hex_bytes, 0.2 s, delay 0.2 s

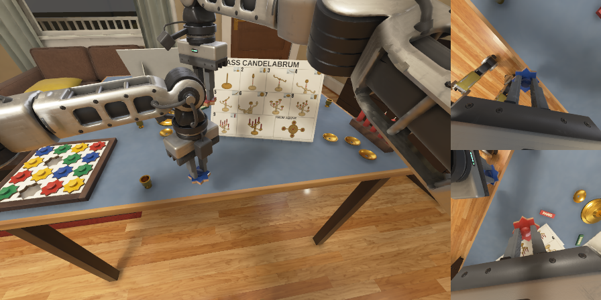R -53 199 447, 0 100 0, -82 0 57, 20. L -68 331 289, 1 100 0, 70 0 71, 20. Base. Camera 447, 0 67 74, 100 0 0

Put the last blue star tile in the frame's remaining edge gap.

8037F57F9800800800FF8800800800800800800FF66717E88F8
